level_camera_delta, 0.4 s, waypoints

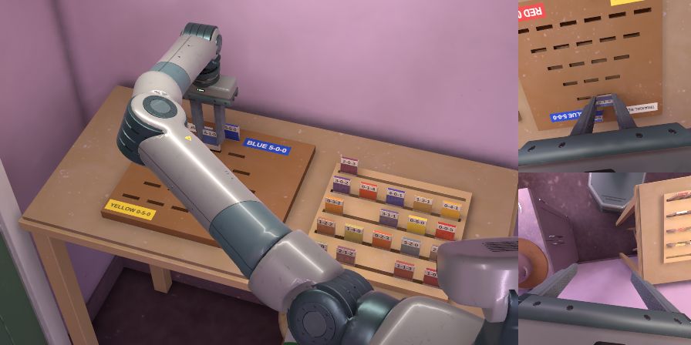R 643 1075 993, 0 100 0, -81 0 59, 128. L -151 1234 1297, 0 100 0, -94 0 33, 37. Base. Camera 1316, -2 72 69, 100 3 0

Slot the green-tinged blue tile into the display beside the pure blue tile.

R500500500500500500500 L501512500500500500491 B500500500
